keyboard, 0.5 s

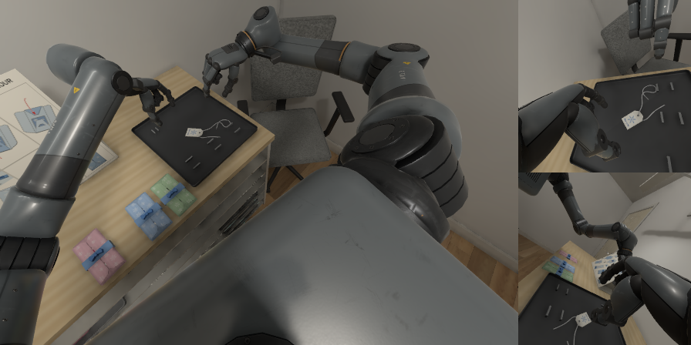R -129 383 466, -43 86 -28, -71 -51 -49, 32, tips 17 13 124, 26 79 125, 6 44 75, -13 40 67. L -295 424 426, 12 99 -9, -9 -8 -99, 47, tips 17 -3 123, 27 -89 124, 6 -44 75, -13 -40 67. Base. Camera 1418, 0 89 45, 100 0 0

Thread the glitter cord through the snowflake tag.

esc
